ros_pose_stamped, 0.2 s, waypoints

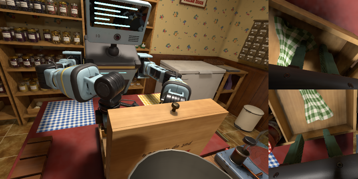R 631 -104 91, -1 0 -100, 100 0 -1, 40. L 666 114 22, -1 -1 -100, 98 19 -1, 27. Base. Camera 978 -168 468, -83 34 -45, 32 94 11
right_pose: {position: {x: 0.6311, y: -0.1043, z: 0.0907}, orientation: {x: -0.707, y: -0.708, z: 0.003, w: 0.004}}
right_gripper: {position: 0.0399}
left_pose: {position: {x: 0.6656, y: 0.1141, z: 0.0223}, orientation: {x: -0.637, y: -0.771, z: 0.008, w: 0.000}}
left_gripper: {position: 0.0274}
base: {forward: 0.0000, left: 0.0000, turn_left: 0.000}

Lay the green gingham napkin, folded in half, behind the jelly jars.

left_pose: {position: {x: 0.6655, y: 0.1140, z: 0.0181}, orientation: {x: -0.637, y: -0.771, z: 0.008, w: 0.000}}
base: {forward: 0.0000, left: 0.0001, turn_left: 0.000}
